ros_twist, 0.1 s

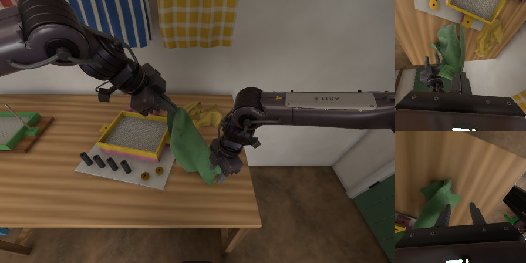R 430 -65 70, -7 20 -98, -93 -38 -1, 43. L 512 71 287, 29 -50 -82, 96 8 29, 2. Base. Head 0 47. Camera 136 0 597, 68 0 -73, 0 -100 0

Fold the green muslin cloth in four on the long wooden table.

right_twist: {linear: {x: 0.007, y: -0.003, z: 0.002}, angular: {x: 0.00, y: 0.00, z: 0.00}}
right_gripper: {position: 0.043}
left_twist: {linear: {x: 0.003, y: -0.009, z: 0.002}, angular: {x: 0.00, y: 0.00, z: 0.00}}
left_gripper: {position: 0.000}
cmd_vel: {linear: {x: 0.000, y: 0.000}, angular: {z: 0.00}}
head: {pan: 0.00, tilt: 0.00}
